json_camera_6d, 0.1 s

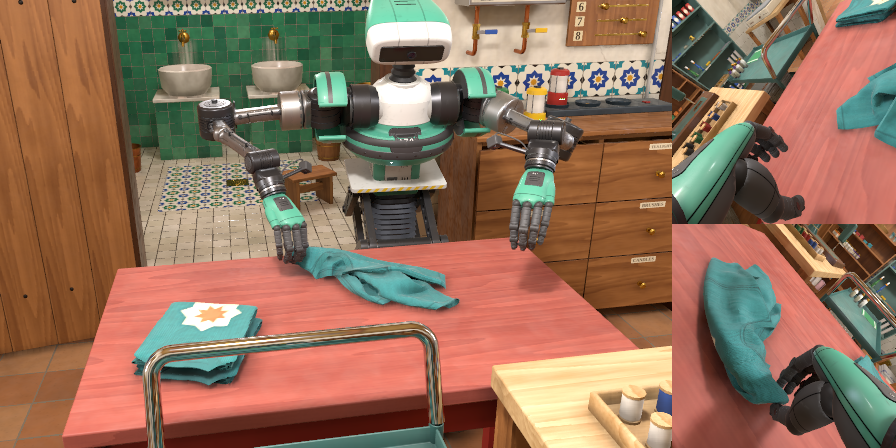R -94 68 1479, 2 94 35, 53 29 -80, 18, tips 15 30 125, 21 63 125, 4 63 125, -13 63 122, -28 64 109. L 373 25 1330, -1 94 33, 41 -30 86, 61, tips 15 -10 124, 21 -85 126, 4 -86 126, -13 -86 122, -27 -88 109. Base. Camera 644, -1 -93 -36
{"right": {"position": [-0.094, 0.068, 1.479], "rotation": [0.847, -0.201, 0.492, 0.531, 0.289, -0.796], "gripper": 0.018, "thumb": [0.015, 0.030, 0.125], "index": [0.021, 0.063, 0.125], "middle": [0.004, 0.063, 0.125], "ring": [-0.013, 0.063, 0.122], "little": [-0.028, 0.064, 0.109]}, "left": {"position": [0.373, 0.025, 1.330], "rotation": [-0.911, -0.142, 0.386, 0.411, -0.301, 0.860], "gripper": 0.061, "thumb": [0.015, -0.010, 0.124], "index": [0.021, -0.085, 0.126], "middle": [0.004, -0.086, 0.126], "ring": [-0.013, -0.086, 0.122], "little": [-0.027, -0.088, 0.109]}, "base": [0.000, 0.000, 0.000]}

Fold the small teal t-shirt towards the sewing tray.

{"right": {"position": [-0.098, 0.068, 1.478], "rotation": [0.845, -0.202, 0.495, 0.534, 0.289, -0.794], "gripper": 0.027, "thumb": [0.015, 0.026, 0.124], "index": [0.021, 0.067, 0.125], "middle": [0.004, 0.067, 0.125], "ring": [-0.013, 0.067, 0.122], "little": [-0.027, 0.070, 0.109]}, "left": {"position": [0.362, 0.031, 1.328], "rotation": [-0.918, -0.136, 0.373, 0.397, -0.302, 0.867], "gripper": 0.061, "thumb": [0.015, -0.009, 0.124], "index": [0.021, -0.085, 0.126], "middle": [0.004, -0.085, 0.125], "ring": [-0.013, -0.086, 0.122], "little": [-0.027, -0.088, 0.109]}, "base": [0.000, 0.000, 0.000]}
